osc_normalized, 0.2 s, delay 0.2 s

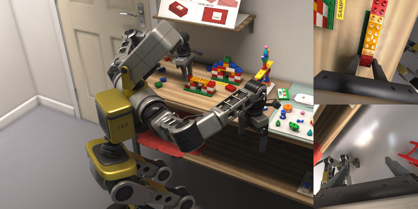R 291 -447 159, 0 0 -100, 0 -100 0, 110. L 406 203 73, 7 -12 -99, -86 -51 0, 38. Base. Camera -455 -1324 1074, 34 76 -55, 89 -45 -8

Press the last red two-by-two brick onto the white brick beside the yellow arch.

[0.000, 0.000, 0.000, 0.000, 0.000, 0.000, -1.00, 0.000, -0.001, 0.043, 0.024, 0.015, 0.000, 0.17, 0.000, 0.000, 0.000]
